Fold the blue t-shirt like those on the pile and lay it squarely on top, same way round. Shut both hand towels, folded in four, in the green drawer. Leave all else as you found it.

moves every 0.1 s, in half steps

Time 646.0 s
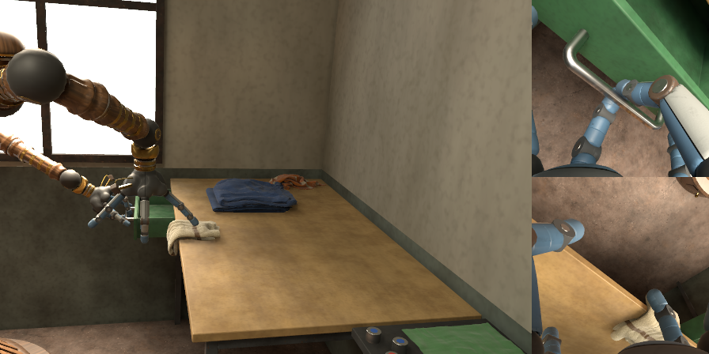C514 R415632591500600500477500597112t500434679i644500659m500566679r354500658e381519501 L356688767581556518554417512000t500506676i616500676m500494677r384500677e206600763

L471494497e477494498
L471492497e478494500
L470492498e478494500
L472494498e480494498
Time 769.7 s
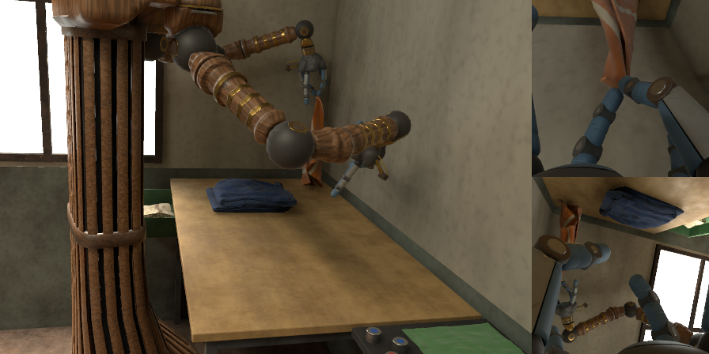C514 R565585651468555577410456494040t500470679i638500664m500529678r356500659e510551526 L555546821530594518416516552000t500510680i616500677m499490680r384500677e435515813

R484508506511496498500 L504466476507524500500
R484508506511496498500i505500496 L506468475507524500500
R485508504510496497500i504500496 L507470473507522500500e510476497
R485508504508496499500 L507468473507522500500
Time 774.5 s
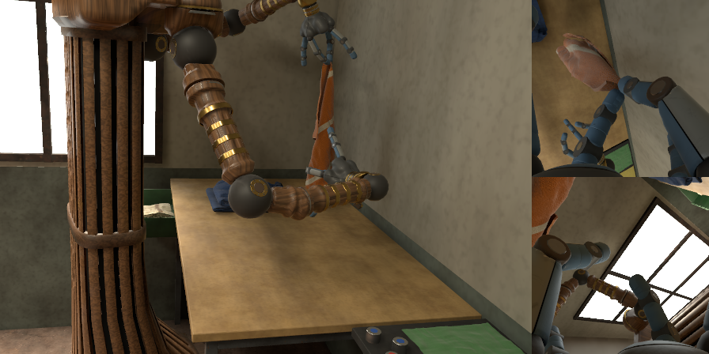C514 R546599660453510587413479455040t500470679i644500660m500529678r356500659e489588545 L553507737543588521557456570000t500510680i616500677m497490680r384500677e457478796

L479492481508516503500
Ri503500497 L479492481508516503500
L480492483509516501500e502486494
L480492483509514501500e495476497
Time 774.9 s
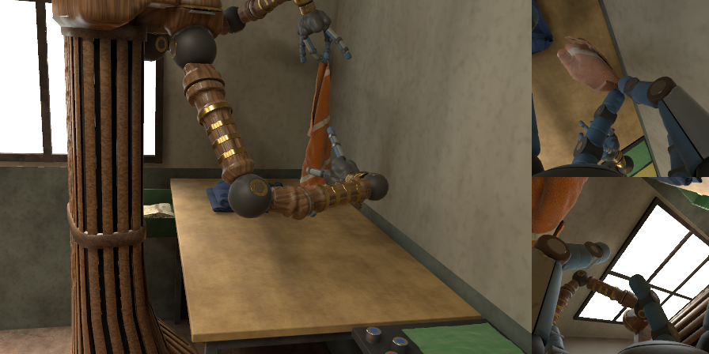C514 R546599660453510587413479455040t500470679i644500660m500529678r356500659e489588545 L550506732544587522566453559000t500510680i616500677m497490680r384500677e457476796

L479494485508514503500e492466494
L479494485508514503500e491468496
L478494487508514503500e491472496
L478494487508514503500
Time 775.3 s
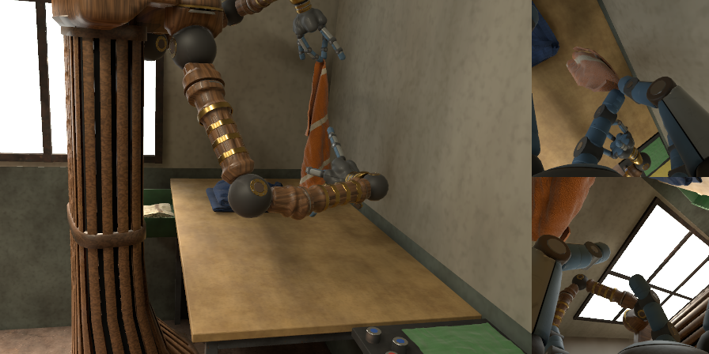C514 R546599660453510587413479455040t500470679i643500660m500529678r356500659e489588545 L546505729544587523572451548000t500510680i616500677m497491680r384500677e455468795

L478494490507514505500
L478494490505512503500
L480496491506510502500
L487496494504508501500
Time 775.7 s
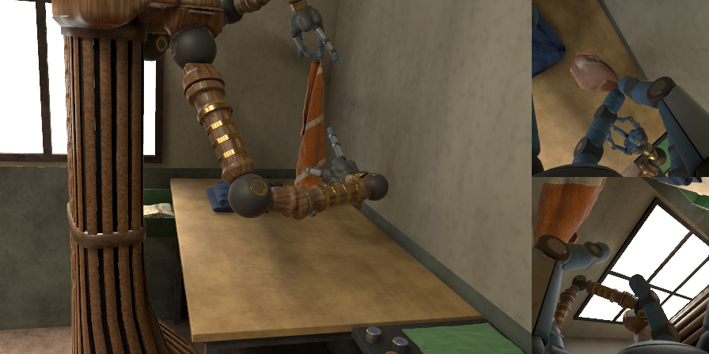C514 R546599660453510587413479455040t500470679i643500660m500529678r356500659e489588545 L542504727544587523577450539000t500510680i616500677m497491680r384500677e454467795

hold
hold
L496500502
hold
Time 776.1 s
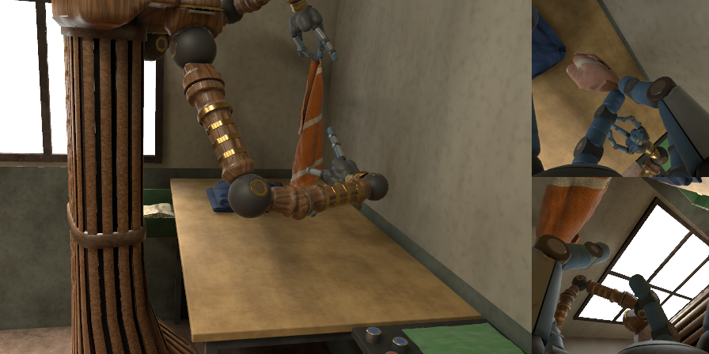C514 R546599660453510587413479455040t500470679i643500660m500529678r356500659e489588545 L542505726544587523578450539000t500510680i616500677m497491680r384500677e454467795

hold
L493498503
hold
hold
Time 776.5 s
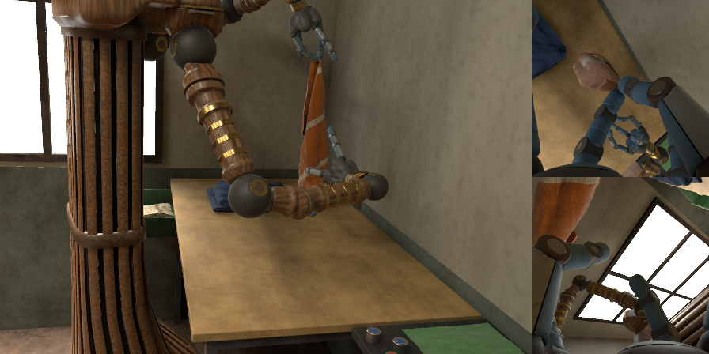C514 R546599660453510587413479455040t500470679i643500660m500529678r356500659e489588545 L542505727544587523578450539000t500510680i616500677m496491680r384500677e454467795

hold
hold
hold
B497498497
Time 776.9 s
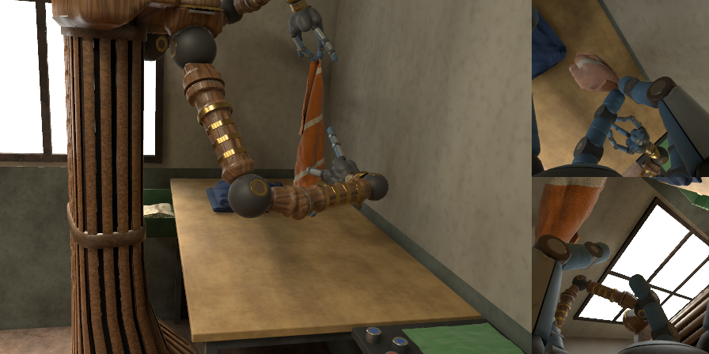C514 R546599660453510587413479455040t500470679i643500660m500529678r356500659e489588545 L542505727544587523578450539000t500510680i616500677m497491680r384500677e454467795

B488491491
B475483482
B464476474
B456471468
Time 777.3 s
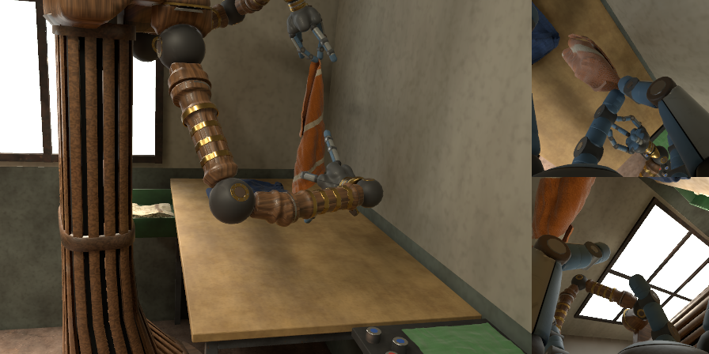C514 R539599639458511590410479461040t500470679i643500660m500529678r356500659e478588530 L539505706546587519580451534000t500510680i616500677m496491680r385500677e455466782

B451468465
B451468464
B454470466
B461474471
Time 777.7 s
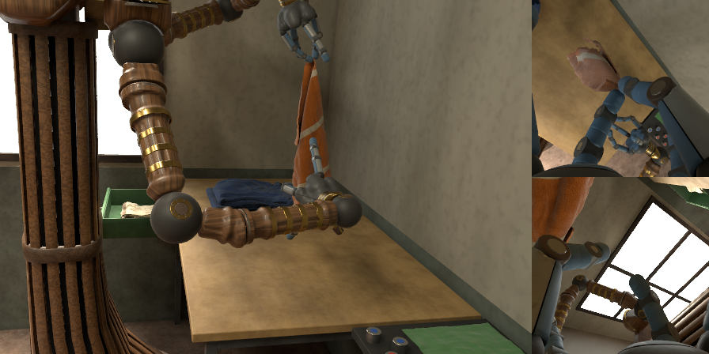C514 R524599601468510594407479470040t500470679i643500660m500529678r356500659e452588501 L531504667547587515583450525000t500510680i616500677m496491680r385500677e456467753

B470480477
B482488485
hold
hold
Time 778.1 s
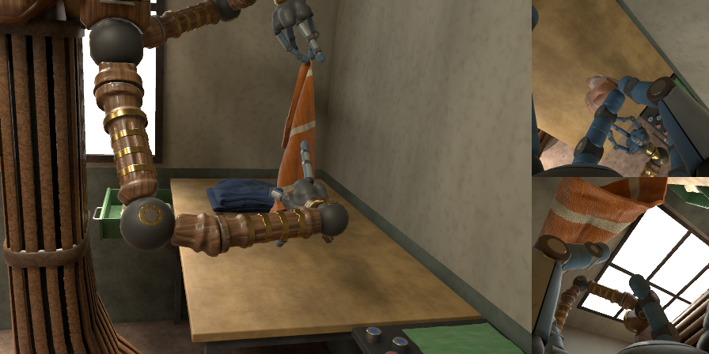C514 R519599591471510595406479474040t500470679i643500660m500529678r356500659e440588490 L528504656548587514584450522000t500510680i616500677m496491680r385500677e455467742

hold
hold
hold
hold
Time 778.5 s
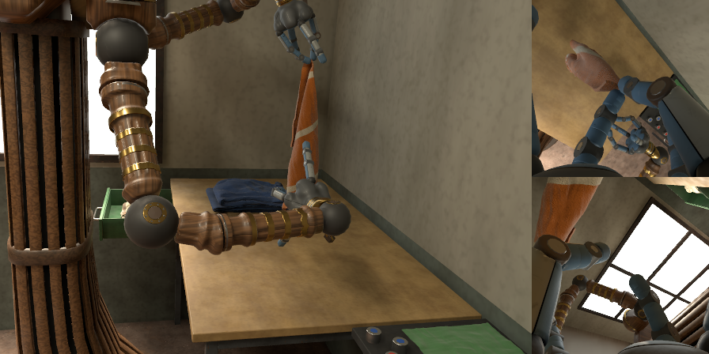C514 R519599591471510595406479474040t500470679i643500660m500529678r356500659e440588490 L529505657548587513584450522000t500510680i616500677m496491680r385500677e456467742

hold
hold
hold
hold
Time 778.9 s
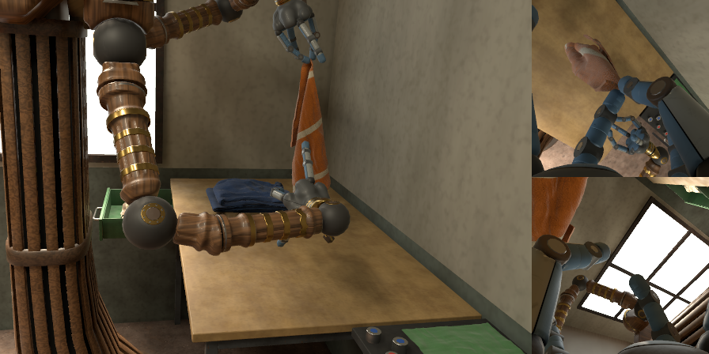C514 R519599591471510595406479474040t500470679i643500660m500529678r356500659e440588490 L529505657548587513584450522000t500510680i616500677m496491680r385500677e456467741

L496498502
hold
hold
hold
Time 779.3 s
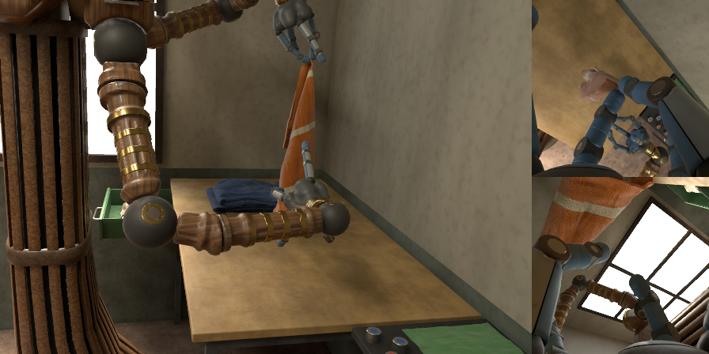C514 R519599591471510595406479474040t500470679i643500660m500529678r356500659e440588490 L528504657548587513584450522000t500510680i616500677m496491680r385500677e456467741

hold
hold
hold
R495500507 L488498504
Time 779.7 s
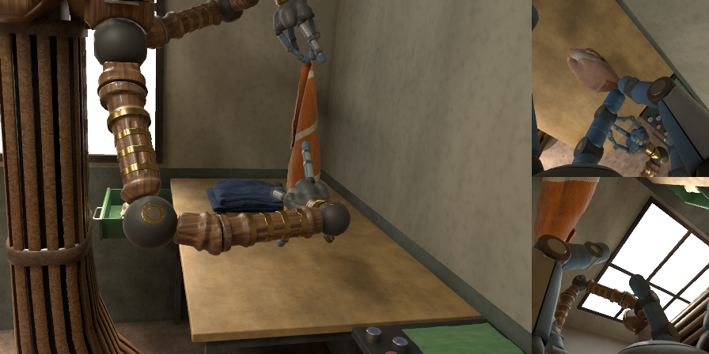C514 R519599591471510595406479474040t500470679i643500660m500529678r356500659e440588490 L528505657548587513584450522000t500510680i616500677m496491680r385500677e456467741

R495500511 L478496507
R494502513 L474496509499500502500
R492502514 L474496509
R494502515 L476498510
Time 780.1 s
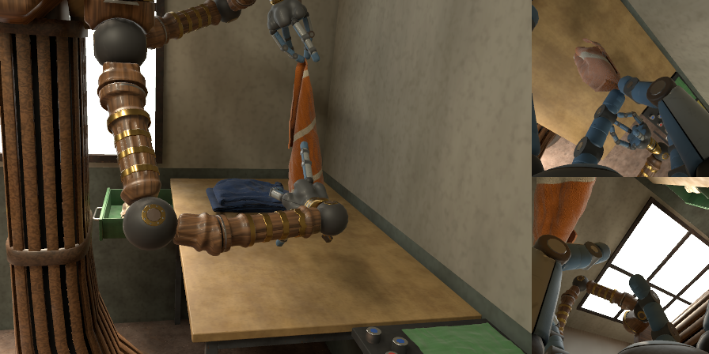C514 R518600594471510595406479474040t500470679i643500660m500529678r356500659e440589491 L524504658547587513584451522000t500510680i616500677m496491680r385500677e454467744

R494502515 L473496510
R494504515 L471496509500500503500
R494504515 L470496511
R495504518 L470496511499500502500
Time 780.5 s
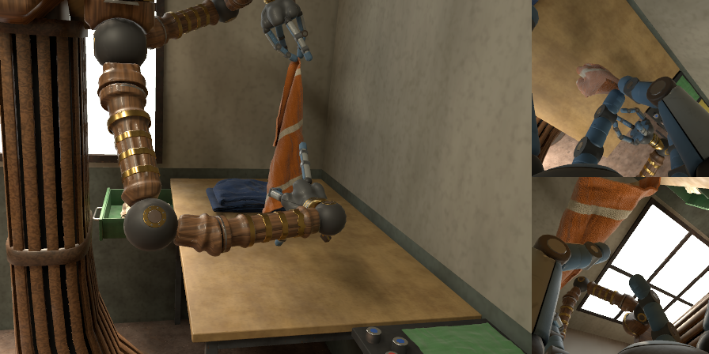C514 R518601597471510595406479474040t500470679i643500660m500529678r356500659e440590493 L519504660546588513585452522000t500510680i616500677m496490680r385500677e452467746

R495502518e509500504 L469496510499500502500
R492502519e508498503 L468498511
R493504517 L468498511500500503500
R495504518 L468496511499500504500
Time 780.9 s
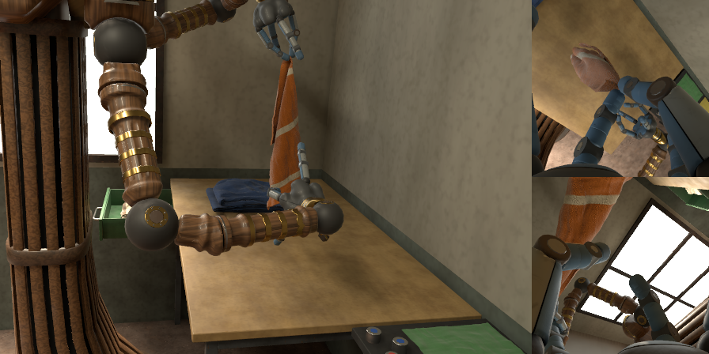C514 R517602601471510595406479474040t500470679i643500660m500529678r356500659e440591494 L512503662545588512585453522000t500510680i616500677m496490680r385500677e449467749

R495504518 L468496511e485500514
R493504520 L468498511e484498513
R492504519 L468496511499500502500
R493504517 L468494511
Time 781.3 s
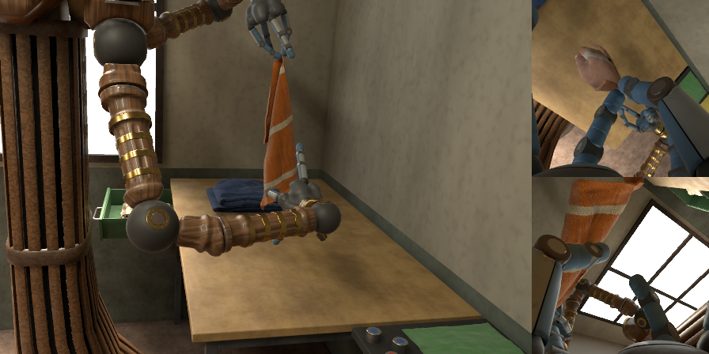C514 R516603605471510595406479474040t500470679i643500660m500529678r356500659e441592495 L505503664544589512586454523000t500510680i616500677m496490680r385500677e445467752

R495504518 L469496510
R495504518 L469498510500500503500
R493504517 L469498510499500504500
R493504517e508498506 L471496509e479490512
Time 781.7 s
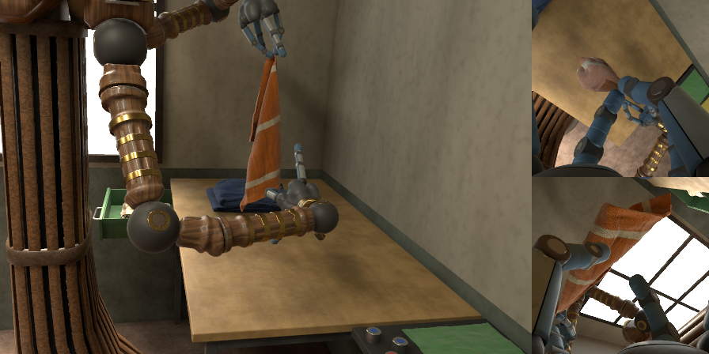C514 R515605608471510595406479474040t500470679i643500660m500529678r356500659e441593497 L500503666543590511587456523000t500510680i616500677m496490680r385500677e443467754

R494504515 L471496509e472478512
R495502514 L470496508e469476513
R494502515 L471496509499500502500e472482512
R495502514 L474496509e479490510
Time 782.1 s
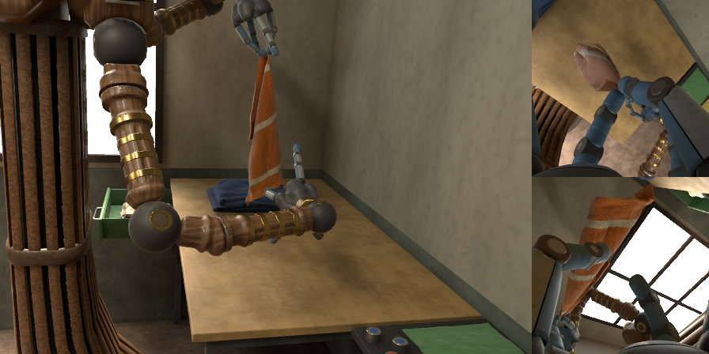C514 R514606612471510595406479474040t500470679i643500660m500529678r356500659e441593498 L493502668542590511587456523000t500510680i616500677m496490680r385500677e436462757

R495504514 L475498507499500502500
R495504514 L477498508500500503500
R495502511 L480496508
L486498502499500502500
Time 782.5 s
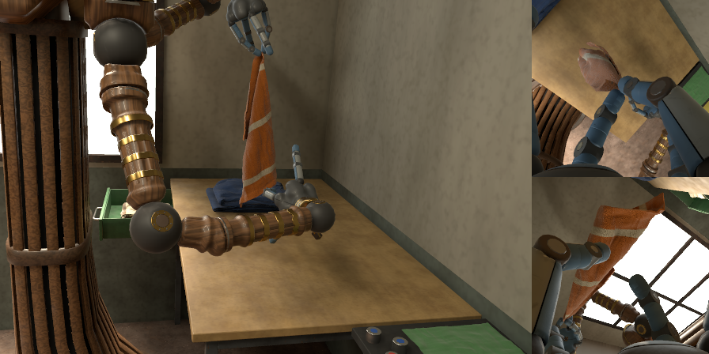C514 R514607614471510595406479474040t500470679i643500660m500529678r356500659e441594499 L489502670541591511588457523000t500510680i616500677m496490680r385500677e433461759

hold
R497498500
L497498500
hold
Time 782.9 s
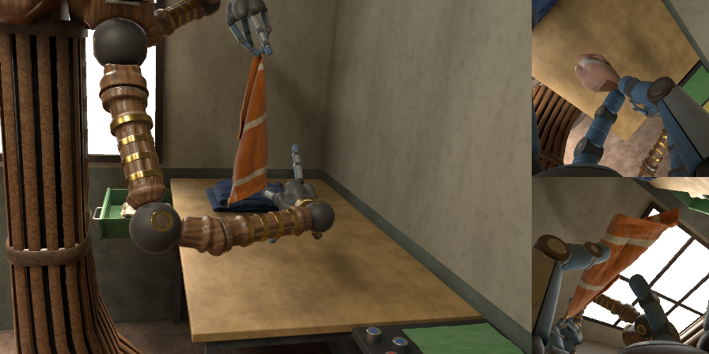C514 R514607614471510595406479474040t500470679i643500660m500529678r356500659e441594499 L489502669541591511588458523000t500510680i616500677m496490680r385500677e433462759

hold
hold
hold
hold
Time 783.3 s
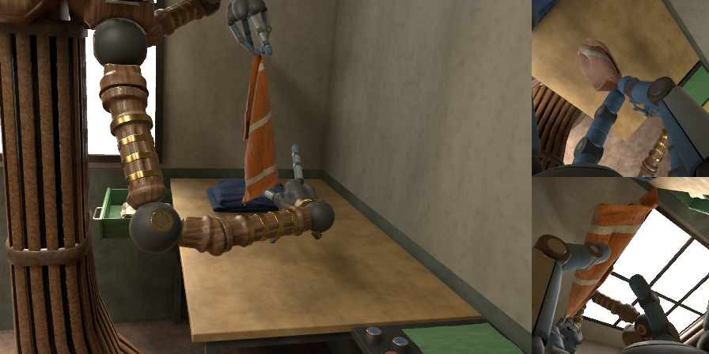C514 R514607614471510595406479474040t500470679i643500660m500529678r356500659e441594499 L489502669541591511588458523000t500510680i616500677m496490680r385500677e433462759

hold
hold
hold
hold
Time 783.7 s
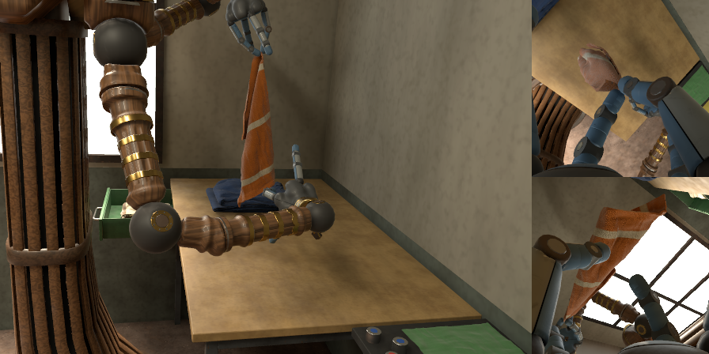C514 R514607614471510595406479474040t500470679i643500660m500529678r356500659e441594499 L489502669541591511588458523000t500510680i616500677m496490680r385500677e433462759

hold
hold
R498500499 L497498498
hold
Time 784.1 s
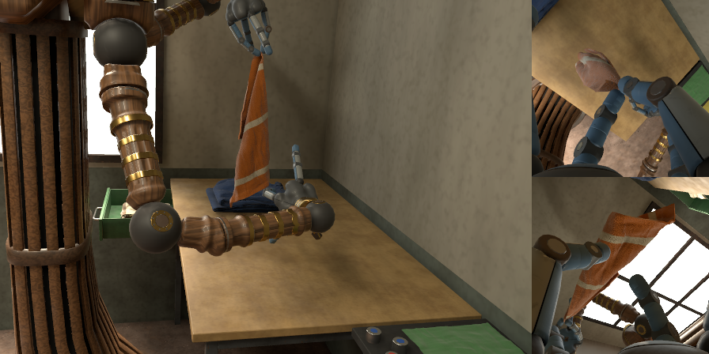C514 R514607614471510595406479474040t500470679i643500660m500529678r356500659e441594499 L489502669541591511588458523000t500510680i616500677m496490680r385500677e433462759

hold
hold
hold
hold
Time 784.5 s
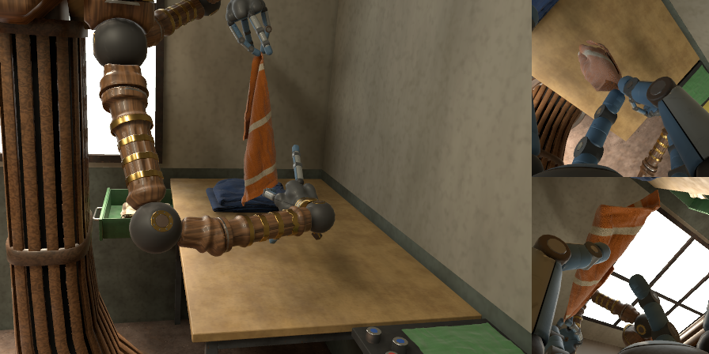C514 R514607614471510595406479474040t500470679i643500660m500529678r356500659e441594500 L489502669541591511588458523000t500510680i616500677m496490680r385500677e433461759

hold
hold
hold
hold
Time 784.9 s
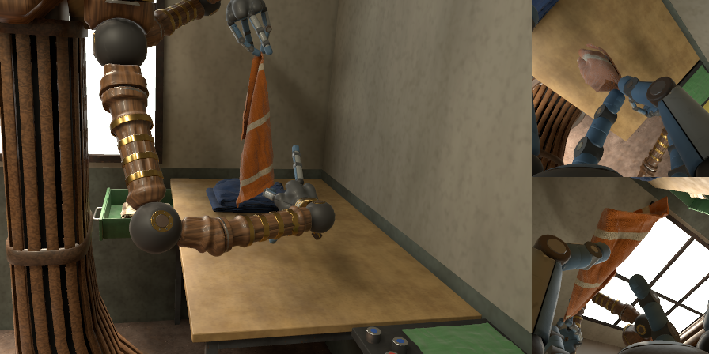C514 R514607614471510595406479474040t500470679i643500660m500529678r356500659e441594500 L489502669541591511588458523000t500510680i616500677m496490680r385500677e433461759

hold
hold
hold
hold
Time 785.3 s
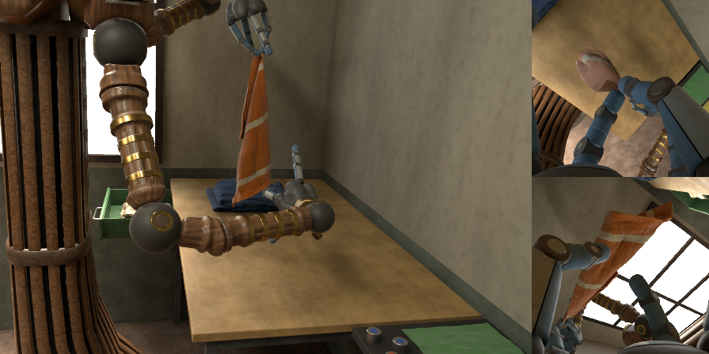C514 R514607614471510595406479474040t500470679i643500660m500529678r356500659e441594500 L489502669541591511588458523000t500510680i616500677m496490680r385500677e433461759

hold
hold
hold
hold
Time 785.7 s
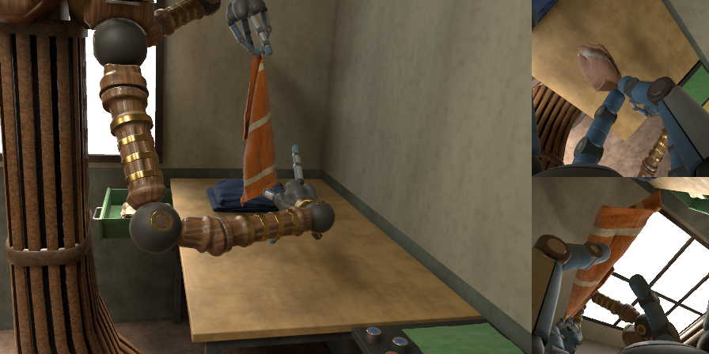C514 R514607614471510595406479474040t500470679i643500660m500529678r356500659e441594500 L489502669541591511588458523000t500510680i616500677m496490680r385500677e433461759

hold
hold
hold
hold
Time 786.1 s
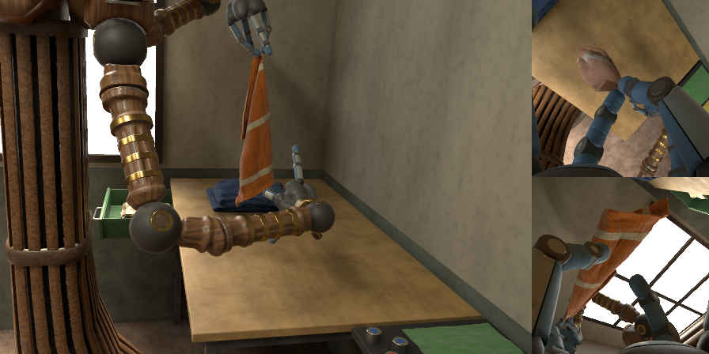C514 R514607614471510595406479474040t500470679i643500660m500529678r356500659e441594500 L489502669541591511588458523000t500510680i616500677m496490680r385500677e433461759

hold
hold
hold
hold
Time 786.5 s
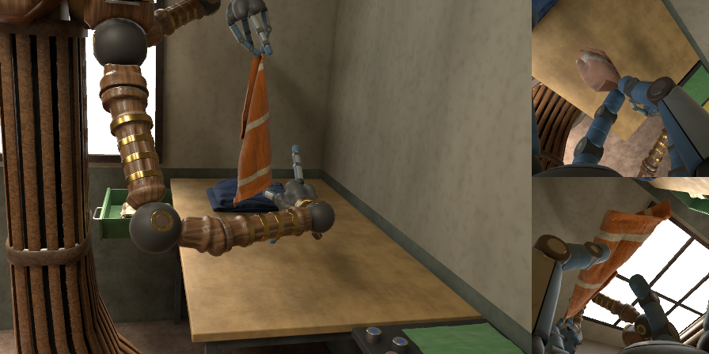C514 R514607614471510595406479474040t500470679i643500660m500529678r356500659e441594500 L489502669541591511588458523000t500510680i616500677m496490680r385500677e433461759

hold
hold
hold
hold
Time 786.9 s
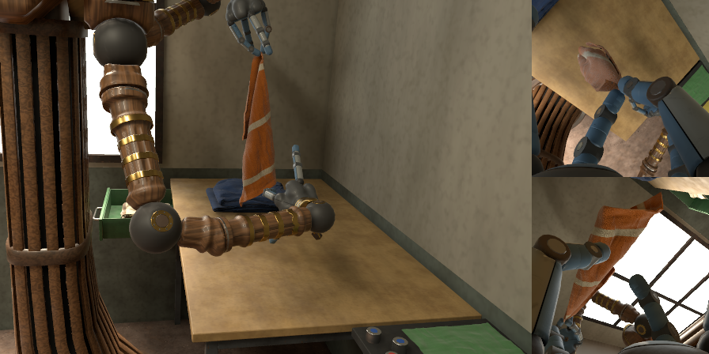C514 R514607614471510595406479474040t500470679i643500660m500529678r356500659e441594500 L489502669541591511588458523000t500510680i616500677m496490680r385500677e433461759

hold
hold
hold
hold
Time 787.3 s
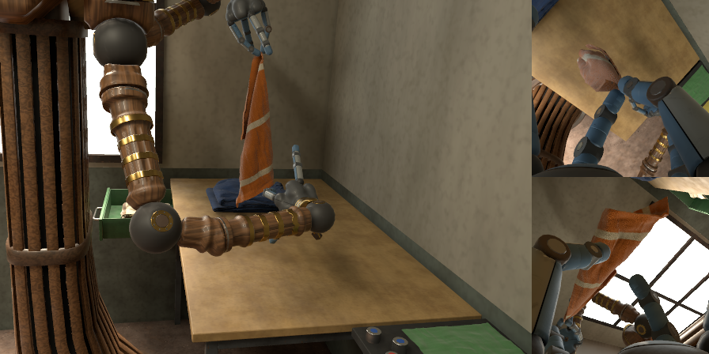C514 R514607614471510595406479474040t500470679i643500660m500529678r356500659e441594500 L489502669541591511588458523000t500510680i616500677m496490680r385500677e433461759

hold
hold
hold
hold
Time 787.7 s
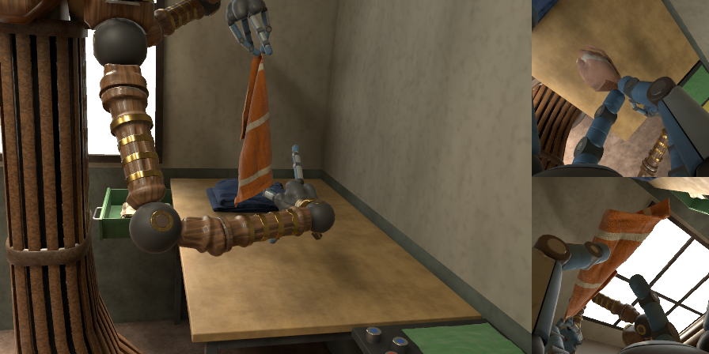C514 R514607614471510595406479474040t500470679i643500660m500529678r356500659e441594500 L489502669541591511588458523000t500510680i616500677m496490680r385500677e433461759

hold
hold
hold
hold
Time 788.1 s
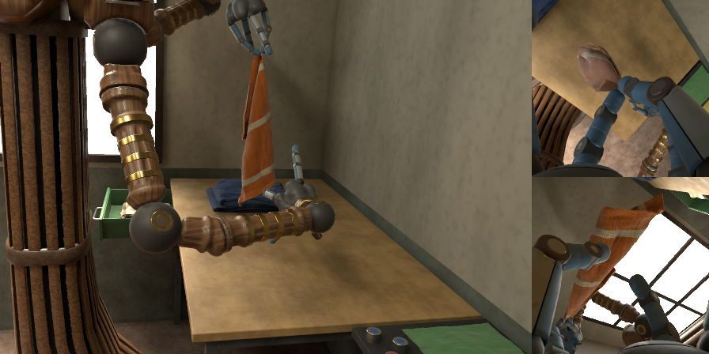C514 R514607614471510595406479474040t500470679i643500660m500529678r356500659e441594500 L489502669541591511588458523000t500510680i616500677m496490680r385500677e433461759

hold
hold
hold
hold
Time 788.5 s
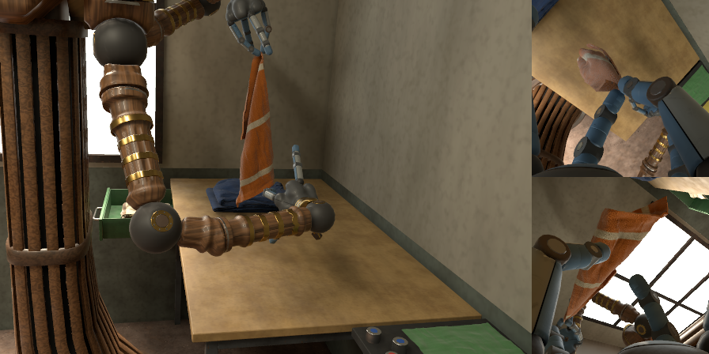C514 R514607614471510595406479474040t500470679i643500660m500529678r356500659e441594500 L489502669541591511588458523000t500510680i616500677m496490680r385500677e433461759

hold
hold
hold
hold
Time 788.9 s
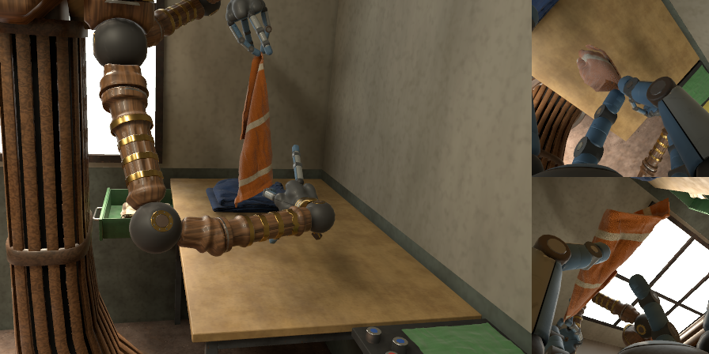C514 R514607614471510595406479474040t500470679i643500660m500529678r356500659e441594500 L489502669541591511588458523000t500510680i616500677m496490680r385500677e433461759

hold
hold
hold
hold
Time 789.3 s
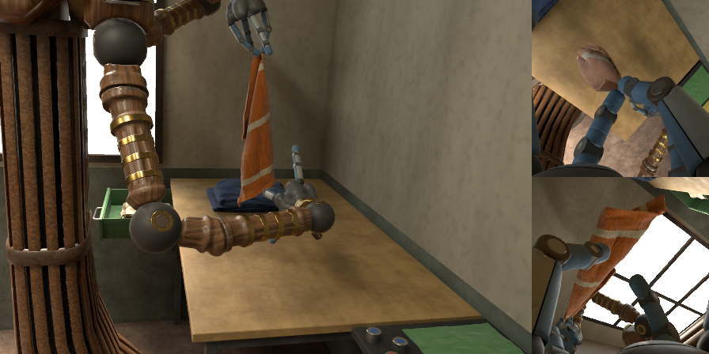C514 R514607614471510595406479474040t500470679i643500660m500529678r356500659e441594500 L489502669541591511588458523000t500510680i616500677m496490680r385500677e433461759

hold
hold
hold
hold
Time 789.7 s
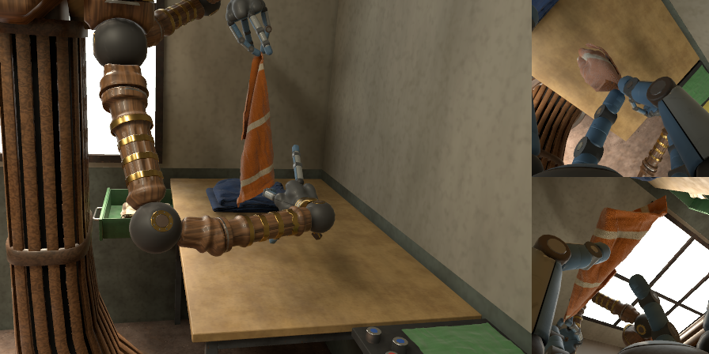C514 R514607614471510595406479474040t500470679i643500660m500529678r356500659e441594500 L489502669541591511588458523000t500510680i616500677m496490680r385500677e433461759

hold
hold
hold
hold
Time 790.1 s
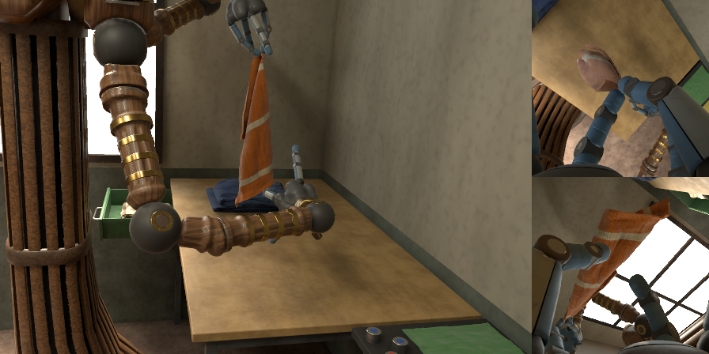C514 R514607614471510595406479474040t500470679i643500660m500529678r356500659e441594500 L489502669541591511588458523000t500510680i616500677m496490680r385500677e433461759

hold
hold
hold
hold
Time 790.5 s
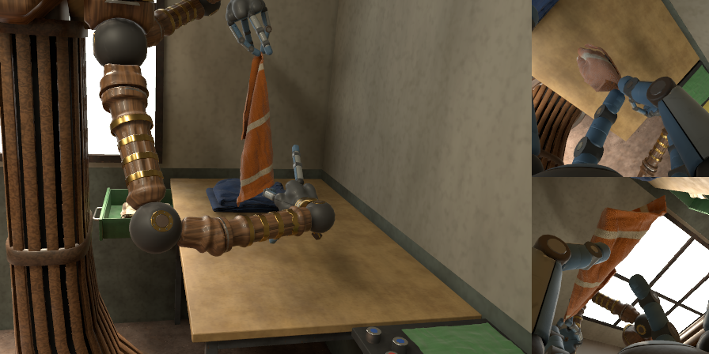C514 R514607614471510595406479474040t500470679i643500660m500529678r356500659e441594500 L489502669541591511588458523000t500510680i616500677m496490680r385500677e433461759

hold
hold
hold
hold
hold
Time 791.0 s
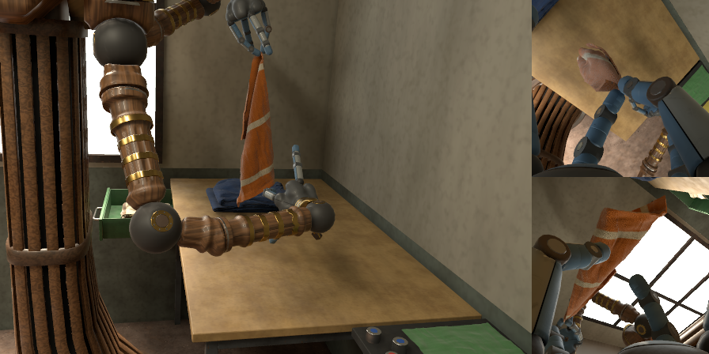C514 R514607614471510595406479474040t500470679i643500660m500529678r356500659e441594500 L489502669541591511588458523000t500510680i616500677m496490680r385500677e433461759

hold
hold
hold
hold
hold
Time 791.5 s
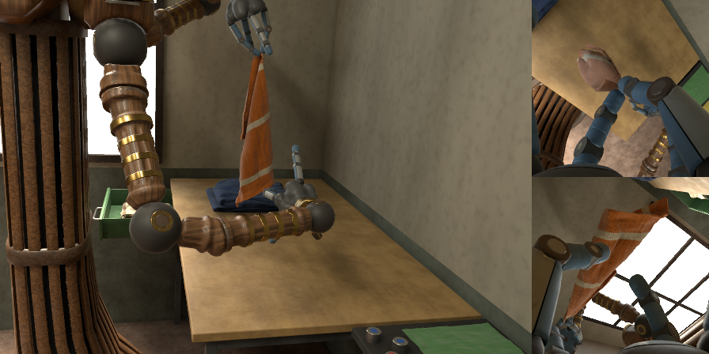C514 R514607614471510595406479474040t500470679i643500660m500529678r356500659e441594500 L489502669541591511588458523000t500510680i616500677m496490680r385500677e433461759

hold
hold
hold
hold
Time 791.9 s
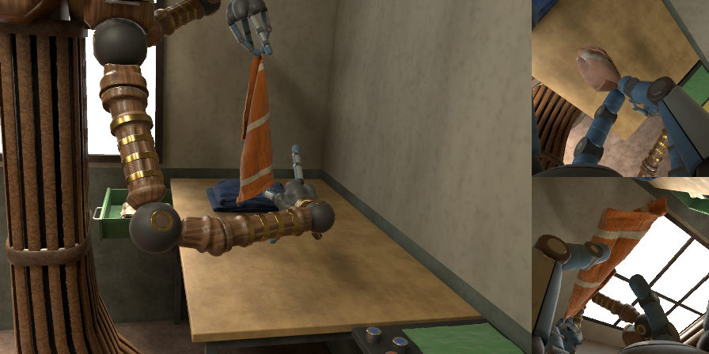C514 R514607614471510595406479474040t500470679i643500660m500529678r356500659e441594500 L489502669541591511588458523000t500510680i616500677m496490680r385500677e433461759

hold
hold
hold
R501498498497498505500t500497500m500503501 L493500495503504500500
